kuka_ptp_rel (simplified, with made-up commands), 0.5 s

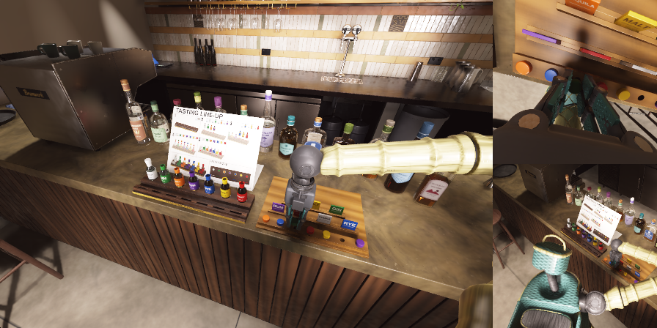R joints 121 68 54 134 94 78 -84, 525 -299 63, -1 0 -100, -57 -82 1, 20. Torso joints 672. Base. Head -16 36. Camera 134 -25 616, 78 -22 -59, -27 -96 0

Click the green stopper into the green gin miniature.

PTP_REL {A1 -1.53, A2 -13.73, A3 4.75, A4 -7.05, A5 6.16, A6 -2.65, A7 4.81}
GRIP(11.7)
